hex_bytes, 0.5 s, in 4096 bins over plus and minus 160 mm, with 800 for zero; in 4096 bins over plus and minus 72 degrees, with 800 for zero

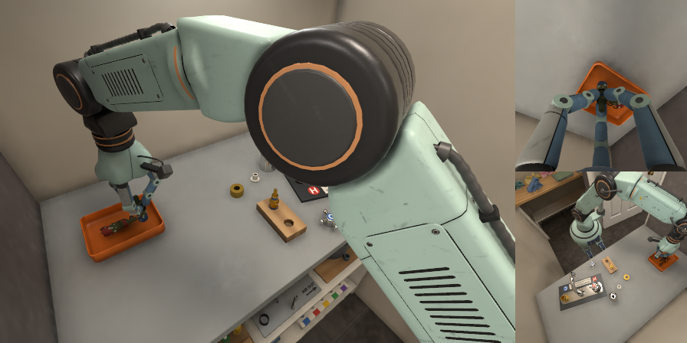R -228 403 364, 0 100 0, -77 0 -64, 10, tips 0 -11 147, 12 7 146, -12 7 146. Base. Camera 490, 3 64 77, 100 -5 0

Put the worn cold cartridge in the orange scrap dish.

7FA8009787FD806800FFF800800800800800800800800800800800800
